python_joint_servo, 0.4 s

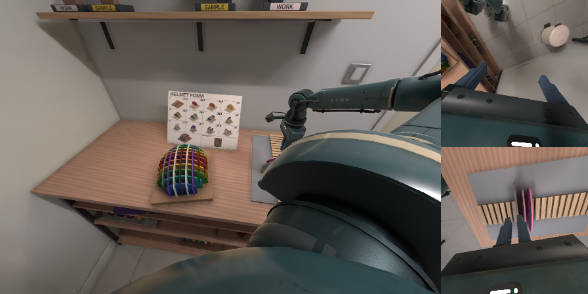R joints 53 115 -76 108 -81 68 -48, 235 -570 175, 0 0 -100, 66 -75 -1, 13. L joints 169 73 -126 119 -51 115 -131, 270 330 458, 1 0 -100, 0 100 0, 110. Torso joints 469. Base. Head -45 41. Camera 89 -60 585, 54 -54 -65, -71 -71 0
right.servo_j([0.933, 2.006, -1.319, 1.883, -1.416, 1.181, -0.840])
right.gripper.move(0.013)
left.servo_j([2.952, 1.267, -2.193, 2.085, -0.889, 2.005, -2.294])
left.gripper.move(0.110)
torso.move(0.469)
base.move(0.000, 0.000, 0.000)
head.move(-0.784, 0.707)

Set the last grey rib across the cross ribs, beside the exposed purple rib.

right.servo_j([0.920, 2.029, -1.459, 1.806, -1.388, 1.050, -0.887])
left.servo_j([2.952, 1.268, -2.193, 2.085, -0.890, 2.005, -2.294])
